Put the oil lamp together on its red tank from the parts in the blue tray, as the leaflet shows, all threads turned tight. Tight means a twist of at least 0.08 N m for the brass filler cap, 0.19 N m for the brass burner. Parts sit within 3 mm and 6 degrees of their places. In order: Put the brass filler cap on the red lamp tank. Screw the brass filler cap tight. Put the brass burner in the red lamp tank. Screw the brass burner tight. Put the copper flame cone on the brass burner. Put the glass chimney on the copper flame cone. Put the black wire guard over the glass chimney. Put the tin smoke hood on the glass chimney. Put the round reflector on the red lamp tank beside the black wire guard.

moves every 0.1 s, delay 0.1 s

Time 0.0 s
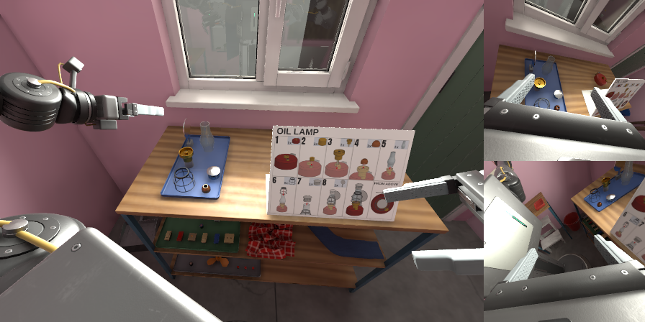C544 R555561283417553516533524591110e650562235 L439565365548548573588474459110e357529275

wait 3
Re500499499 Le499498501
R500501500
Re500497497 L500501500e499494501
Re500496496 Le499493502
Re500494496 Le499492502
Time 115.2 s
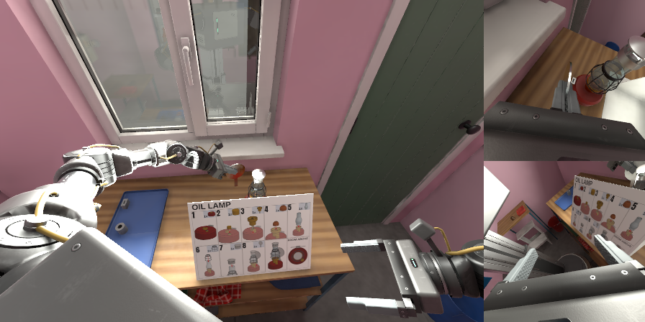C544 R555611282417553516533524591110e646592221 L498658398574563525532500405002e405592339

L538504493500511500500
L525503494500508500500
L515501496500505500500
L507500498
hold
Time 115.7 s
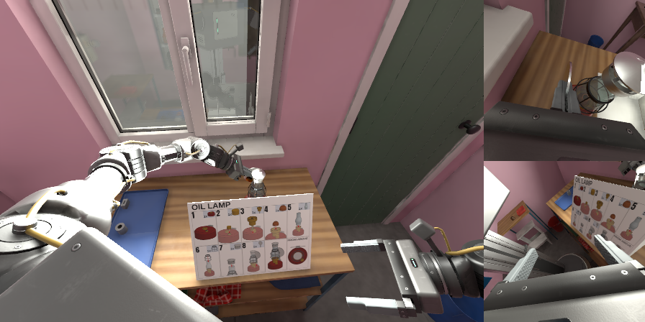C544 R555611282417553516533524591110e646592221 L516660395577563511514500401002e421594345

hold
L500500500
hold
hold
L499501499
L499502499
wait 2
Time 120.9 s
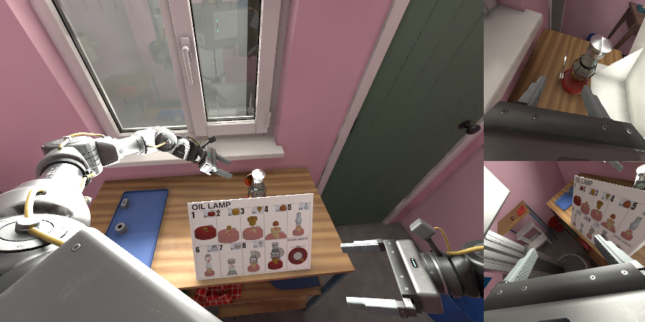C544 R555611282417553516533524591110e646592221 L489647391577563511514500401070e397583338

hold
hold
hold
hold
hold
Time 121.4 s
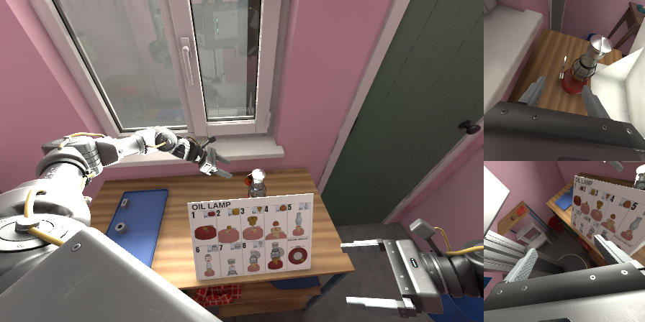C544 R555611282417553516533524591110e646592221 L490647391577563511514500401070e397583338

done
